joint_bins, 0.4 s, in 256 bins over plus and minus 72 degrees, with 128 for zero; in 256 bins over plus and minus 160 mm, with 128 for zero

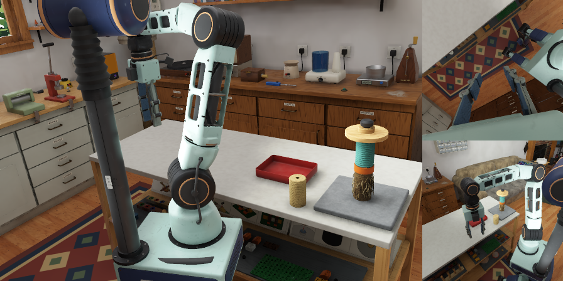R joints 63 20 118 104 -17 85 97, 303 212 349, 0 1 -100, -64 -77 -1, 60. Torso joints 285. Base. Camera -746 -307 726, 88 28 -38, 26 -96 -9

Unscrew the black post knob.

150 140 141 130 121 137 147 110 128 128 128 128
